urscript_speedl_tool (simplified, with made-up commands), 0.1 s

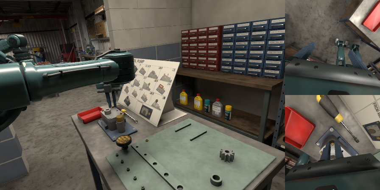R -179 294 753, 0 100 0, 100 0 0, 14. L -586 163 814, 0 100 0, 82 0 -58, 110. Base. Camera 376, -3 33 94, 99 10 0

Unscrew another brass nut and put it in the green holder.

right: speedl(in_tool([0.000, 0.000, 0.000, 0.00, 0.00, 0.00]), a=5)
right: rq_move(199)
left: speedl(in_tool([0.000, 0.000, 0.000, 0.00, 0.00, 0.00]), a=5)
left: rq_move(0)
set_base([0.000, 0.000, 0.00])
